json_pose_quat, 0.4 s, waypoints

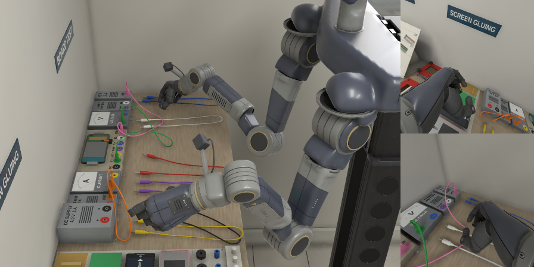R 510 -433 62, 56 10 -83, 14 -99 -2, 6, tips 18 32 106, 18 62 108, 6 44 74, -10 40 67, -22 39 60. L 514 295 243, 50 -63 -59, -78 -62 0, 14, tips 17 -27 106, 17 -68 108, 6 -44 74, -10 -40 66, -21 -39 60. Base. Camera 430 1170 999, -3 -83 -55, -100 3 1
{"right": {"position": [0.510, -0.433, 0.062], "rotation": [0.031, -0.953, -0.066, -0.294], "gripper": 0.006, "thumb": [0.018, 0.032, 0.106], "index": [0.018, 0.062, 0.108], "middle": [0.006, 0.044, 0.074], "ring": [-0.010, 0.040, 0.067], "little": [-0.022, 0.039, 0.060]}, "left": {"position": [0.514, 0.295, 0.243], "rotation": [0.198, 0.803, -0.389, 0.406], "gripper": 0.014, "thumb": [0.017, -0.027, 0.106], "index": [0.017, -0.068, 0.108], "middle": [0.006, -0.044, 0.074], "ring": [-0.010, -0.040, 0.066], "little": [-0.021, -0.039, 0.060]}, "base": [0.000, 0.000, 0.000]}

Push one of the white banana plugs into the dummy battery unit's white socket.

{"right": {"position": [0.508, -0.436, 0.057], "rotation": [0.026, -0.951, -0.054, -0.302], "thumb": [0.017, 0.032, 0.106], "index": [0.017, 0.062, 0.108], "little": [-0.021, 0.039, 0.060]}, "left": {"thumb": [0.016, -0.027, 0.107], "index": [0.018, -0.068, 0.108]}}
